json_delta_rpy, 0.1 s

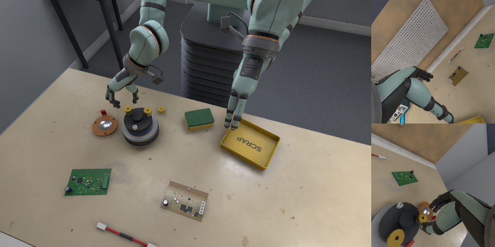R 530 -183 891, 0 0 -100, 58 -81 0, 36, tips 13 15 104, 18 64 106, 3 63 105. L 547 120 1011, 0 0 -100, -100 0 0, 81, tips 13 10 103, 18 -89 104, 3 -90 105. Base. Camera 851 103 1353, -54 -17 -82, -32 95 2

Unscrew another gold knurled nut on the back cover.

{"right": {"position": {"x": 0.3, "y": 0.4, "z": -7.6}}}
